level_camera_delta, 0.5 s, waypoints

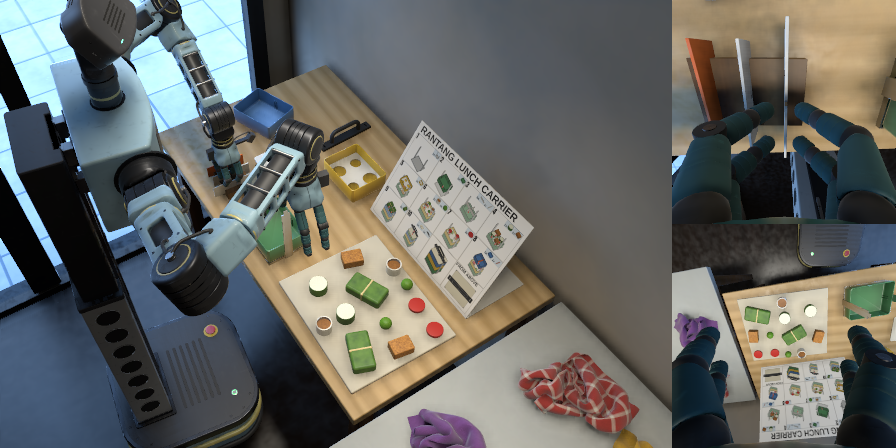R -63 1077 870, 0 100 0, -41 0 91, 112, tips 19 -66 131, 19 66 131, -19 66 131, -19 -66 131. L -297 1447 1333, 0 100 0, 50 0 -87, 17, tips 19 17 131, 19 -17 131, -19 -17 131, -19 17 131. Base. Camera 2312, 0 78 63, 100 0 0

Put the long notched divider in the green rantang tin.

R500500500 L500522499500500500501t500500500i500500500m500500500r500501500 B500500500
